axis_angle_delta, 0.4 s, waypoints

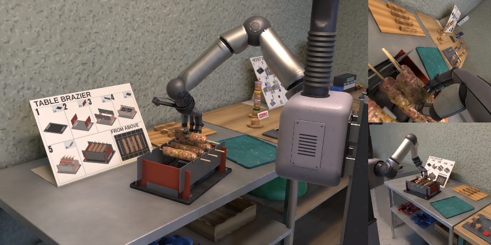R 469 -207 160, 0 -1 -100, -14 -99 1, 20, tips 12 22 104, 18 54 106, 4 54 105, -11 52 102. Base. Camera -79 1080 641, 39 -87 -30, -91 -41 2

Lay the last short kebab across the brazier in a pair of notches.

position: 2.2 9.6 -2.1; rotation: 0.11 0.00 0.99 6.3; gripper: 0.5; thumb: 0.0 1.5 -0.4; index: -0.1 -1.0 -0.3; middle: -0.1 -0.2 -0.1; ring: 0.0 -0.3 -0.1
base: 0.0 0.0 0.0
